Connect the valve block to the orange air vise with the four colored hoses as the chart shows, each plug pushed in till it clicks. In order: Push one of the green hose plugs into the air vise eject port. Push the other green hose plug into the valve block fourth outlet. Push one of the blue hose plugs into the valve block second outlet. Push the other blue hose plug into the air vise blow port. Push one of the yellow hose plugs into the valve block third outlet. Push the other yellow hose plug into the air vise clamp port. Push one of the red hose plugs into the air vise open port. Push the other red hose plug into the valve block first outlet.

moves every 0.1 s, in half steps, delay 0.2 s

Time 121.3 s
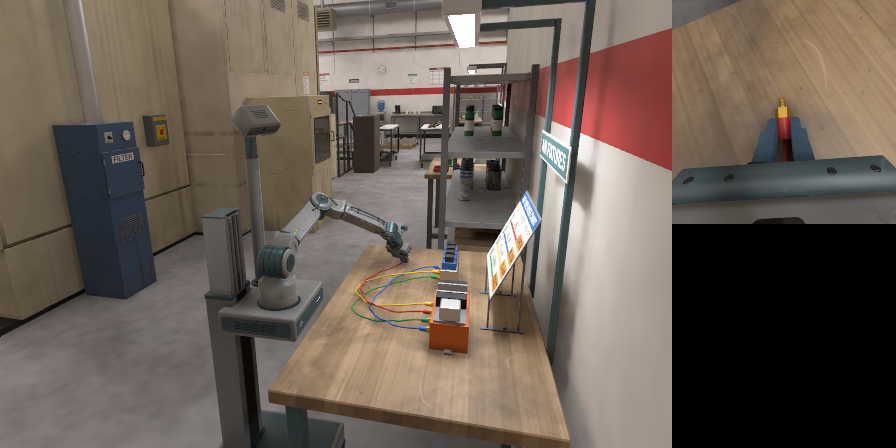C516 R578697769538580547578500437015e476614727

R502468496500506500500
R505454490500516500500
R509446481500530500500
R513448473500542500500
R518454463500550500500
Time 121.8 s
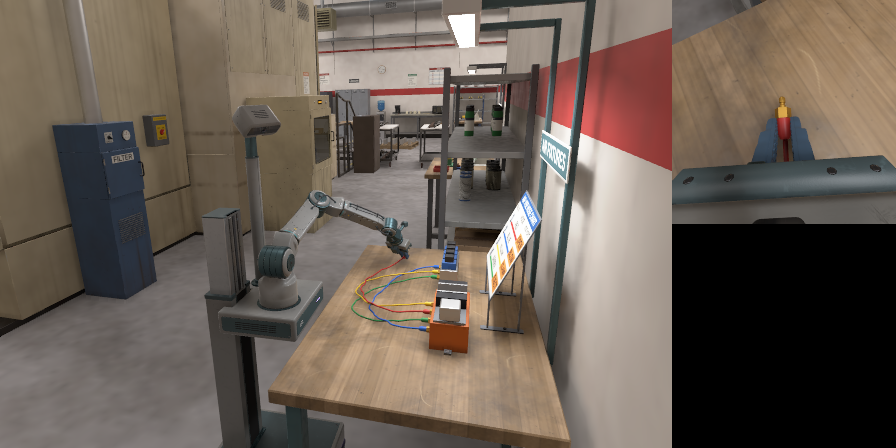C516 R579689767542580543572500431015e472610727

R521462453500552500500
R523474445500552500500
R523488441500552500500
R525502441500552500500
R527512440500552500500e511546513
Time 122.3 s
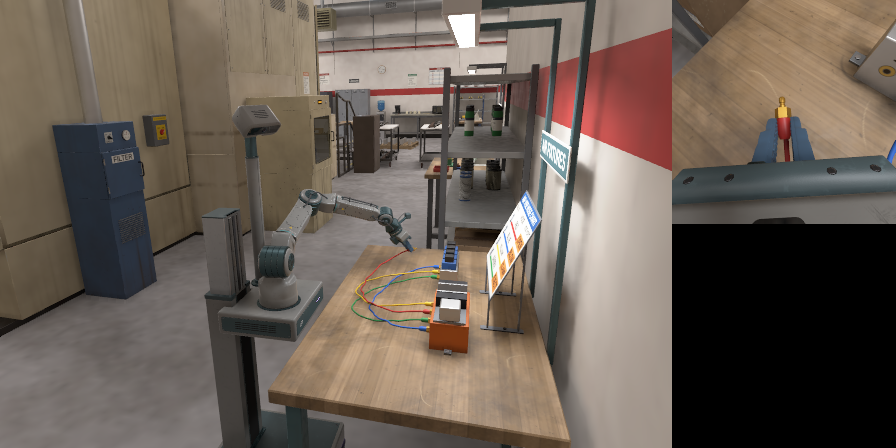C516 R584679755557580520533500406015e465613730

R531522446500552500500e522540505
R535526452500550500500e534538498
R540524462500546500500e548540493
R542520470500538500500e551534487
R537512478500522500500e545514483
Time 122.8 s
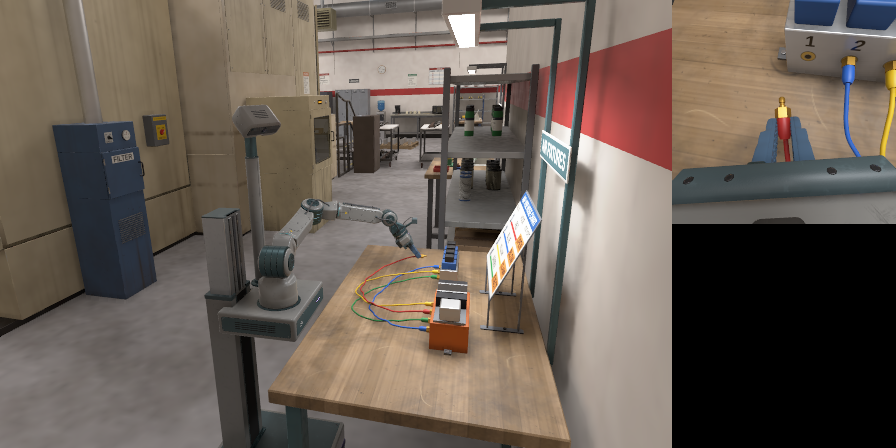C516 R592683741560580491486500401015e472625731

R529504486502508500500e535498484
R518498493e521492489
R508498498e514490493
R502500500e506490496
hold
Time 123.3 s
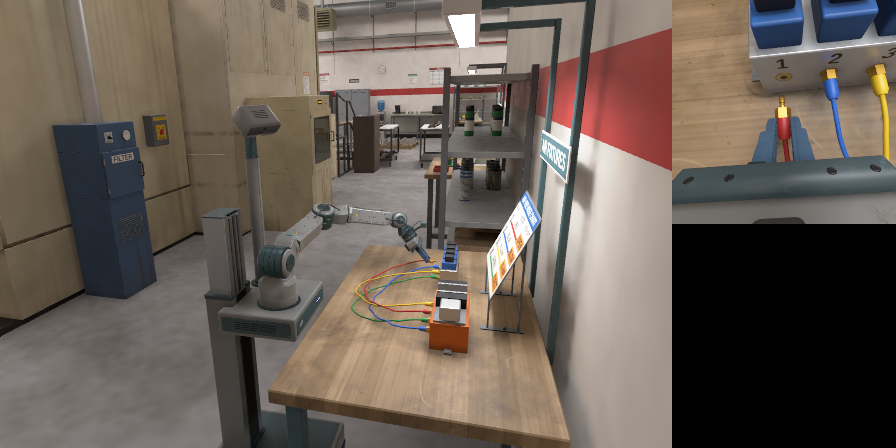C516 R600686737558580483472500404015e481625728

hold
R508500494
R515502487e516496491
R519502487e519492487
R520498493e521496487
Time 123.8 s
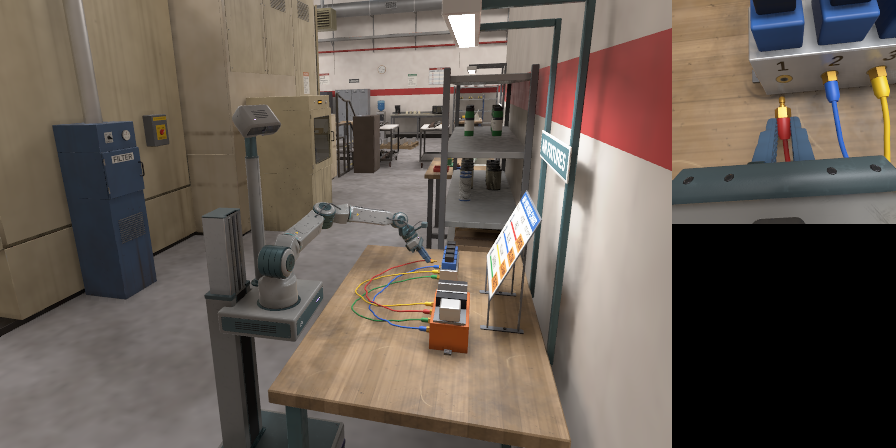C516 R602686736558580483472500404015e483624727

R516500495e519498489
R516500495
R516498495
R514500495
R510498495
